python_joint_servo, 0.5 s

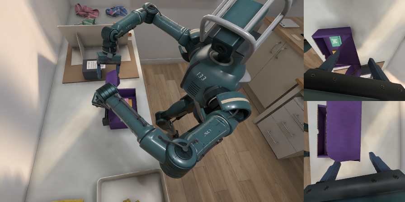R joints 107 37 -101 90 -69 69 -57, 530 -109 195, 14 35 -93, 94 25 23, 82. L joints 107 35 -101 90 110 -68 -54, 526 89 192, 13 -35 -93, 95 -23 22, 82. Torso joints 356. Base. Camera 432 497 815, -15 -57 -81, -99 12 10
right.servo_j([1.874, 0.653, -1.763, 1.565, -1.211, 1.204, -0.998])
right.gripper.move(0.082)
left.servo_j([1.868, 0.610, -1.760, 1.566, 1.926, -1.194, -0.936])
left.gripper.move(0.082)
torso.move(0.356)
base.move(0.000, 0.000, 0.000)

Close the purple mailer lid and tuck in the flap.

right.servo_j([1.785, 0.600, -1.708, 1.376, -1.029, 1.310, -1.144])
left.servo_j([1.790, 0.559, -1.720, 1.379, 2.117, -1.287, -1.089])
